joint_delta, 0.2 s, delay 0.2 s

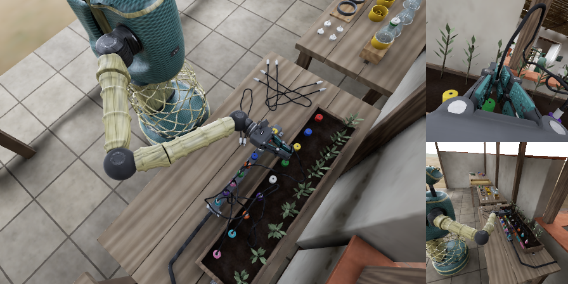R joints 90 47 79 113 -9 71 101, 905 -175 169, 100 -7 2, -7 -100 0, 11. Torso joints 507. Camera 931 -605 1100, -28 30 -91, 81 59 -5

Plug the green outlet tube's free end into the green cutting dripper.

R494499508498500498495489 T499
